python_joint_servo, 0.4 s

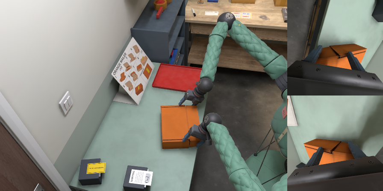R joints 125 46 -122 127 -106 67 -14, 705 -169 68, 51 -2 -86, -85 -14 -50, 81. L joints 112 43 -106 126 -108 79 -9, 698 112 67, 50 5 -86, 86 -10 49, 82. Torso joints 450. Base. Camera 817 922 1320, 10 -69 -72, -99 -4 -10
right.servo_j([2.186, 0.800, -2.124, 2.220, -1.850, 1.168, -0.240])
right.gripper.move(0.081)
left.servo_j([1.963, 0.743, -1.854, 2.202, -1.889, 1.380, -0.154])
left.gripper.move(0.082)
torso.move(0.450)
base.move(0.000, 0.000, 0.000)

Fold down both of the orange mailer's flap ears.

right.servo_j([2.182, 0.799, -2.124, 2.220, -1.855, 1.165, -0.227])
left.servo_j([1.960, 0.742, -1.852, 2.202, -1.893, 1.376, -0.143])
